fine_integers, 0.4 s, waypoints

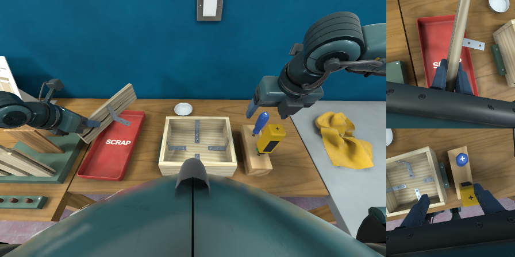R 388 -198 1043, 26 -1 -96, -4 -100 0, 83. L 441 337 945, 52 -24 -82, -44 -90 -2, 15. Base. Head 0 52. Camera 104 0 1344, 62 0 -79, 0 -100 0
38843,-19847,104333,31080,-574,4193,8274,44063,33720,94493,28105,-6549,8929,1472,0,0,0,-15,9078

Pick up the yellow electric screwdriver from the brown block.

36510,-23622,103878,31054,-584,4105,8274,41094,35645,93299,29417,-2777,9337,0,-19,-18,-2,-6,9072
